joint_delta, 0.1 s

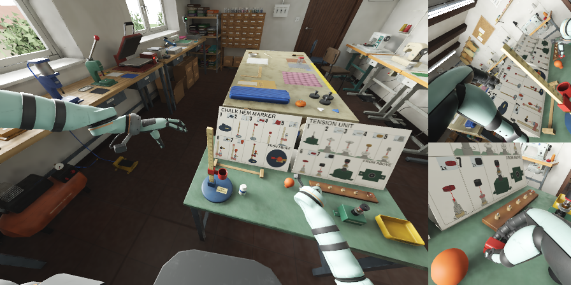R joints 7 22 -11 100 5 -87 136, 482 -348 49, 56 11 -82, 19 -98 0, 13, tips 14 27 104, 17 53 105, 2 52 105. L joints -51 137 33 111 -128 -30 -116, 450 212 327, 24 -38 -89, -47 76 -45, 81, tips 13 10 103, 18 -89 104, 3 -89 105. Torso joints 332. Base. Camera 99 13 666, 71 11 -70, 14 -99 -1

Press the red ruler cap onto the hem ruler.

R503511509587569438450487t500511497i500494498m500496498 L499500500499500500500500 B500500500
